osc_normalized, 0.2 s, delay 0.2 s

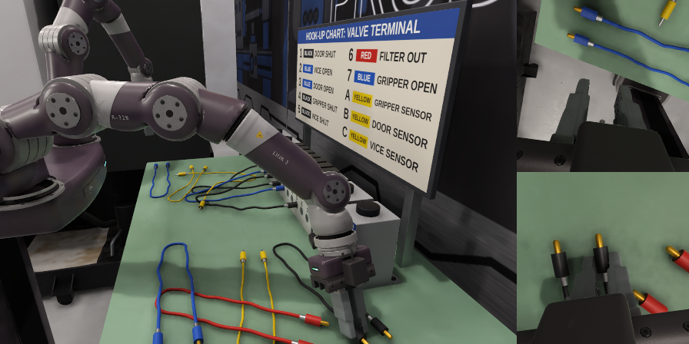R 595 -469 19, 9 -40 -91, -98 -21 0, 14. L 246 425 164, 0 1 -100, 18 -98 -1, 30. Base. Camera 345 -841 448, 23 91 -35, 97 -25 -1

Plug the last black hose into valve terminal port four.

[-0.077, 0.141, 0.210, 0.003, -0.001, 0.136, 1.00, 0.000, 0.000, 0.000, 0.000, 0.000, 0.000, 0.37, 0.000, 0.000, 0.000]
